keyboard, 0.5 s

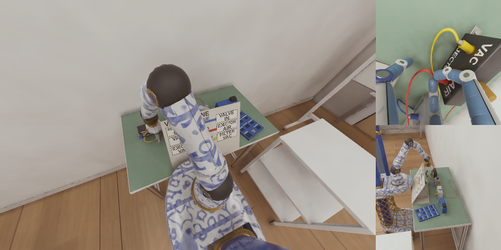R -201 674 436, -9 97 23, -37 -24 90, 41, tips 0 -64 147, 8 -6 134, -9 -7 134. Base. Head -22 54. Camera 718, 0 81 59, 100 0 0

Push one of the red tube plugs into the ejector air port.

> d7 r1 s17 k1 l1 x18
